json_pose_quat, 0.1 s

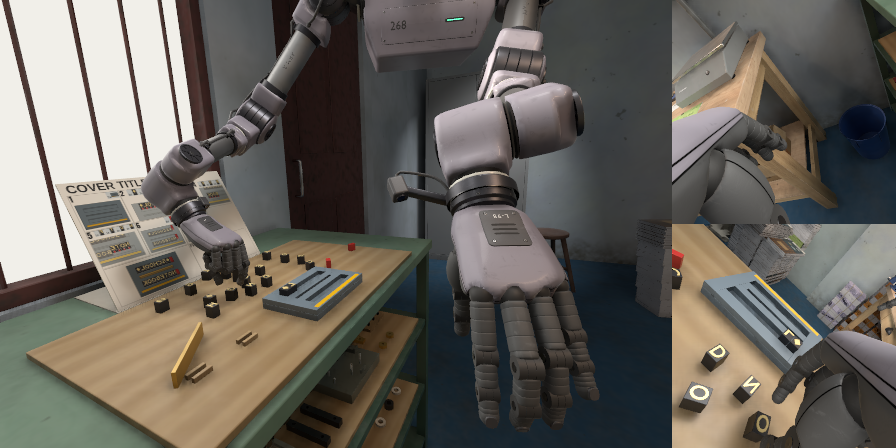R 312 -428 59, 1 0 -100, 20 98 0, 17, tips 15 24 124, 22 68 126, 5 44 74, -11 40 66, -27 38 59. L 622 -38 105, 0 0 -100, -100 0 0, 96, tips 15 12 123, 26 -105 124, 5 -106 125, -16 -106 122, -40 -102 103. Base. Camera 890 -128 292, -97 -12 -21, -12 99 -5
{"right": {"position": [0.312, -0.428, 0.059], "rotation": [0.003, 0.101, 0.995, 0.000], "gripper": 0.017, "thumb": [0.015, 0.024, 0.124], "index": [0.022, 0.068, 0.126], "middle": [0.005, 0.044, 0.074], "ring": [-0.011, 0.040, 0.066], "little": [-0.027, 0.038, 0.059]}, "left": {"position": [0.622, -0.038, 0.105], "rotation": [0.000, -0.707, 0.707, 0.000], "gripper": 0.096, "thumb": [0.015, 0.012, 0.123], "index": [0.026, -0.105, 0.124], "middle": [0.005, -0.106, 0.125], "ring": [-0.016, -0.106, 0.122], "little": [-0.040, -0.102, 0.103]}, "base": [0.000, 0.000, 0.000]}

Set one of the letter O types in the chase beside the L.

{"right": {"position": [0.309, -0.428, 0.048], "rotation": [-0.001, 0.105, 0.994, 0.002], "gripper": 0.016, "middle": [0.005, 0.043, 0.074], "ring": [-0.012, 0.041, 0.065]}, "left": {"position": [0.622, -0.038, 0.104]}}
